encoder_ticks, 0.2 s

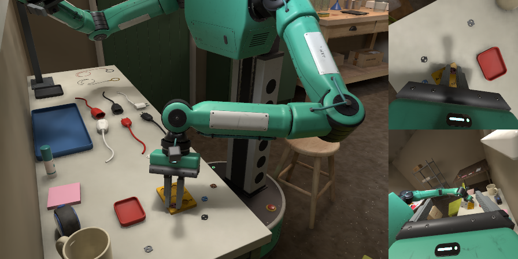R joints 64 34 -44 87 -44 67 -40, 625 -67 429, -17 98 -7, 94 14 -31, 110. L joints 34 50 -45 102 -140 90 79, 588 384 24, 24 21 -95, 67 -74 0, 15. Torso joints 643. Camera 898 854 527, -55 -69 -48, -79 62 1
2772,2434,1551,3040,1551,2813,1591,110,2434,2621,1541,3214,452,3072,2944,15,643

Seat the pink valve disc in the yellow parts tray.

2772,2434,1550,3039,1550,2813,1591,110,2433,2622,1541,3212,453,3070,2943,30,642
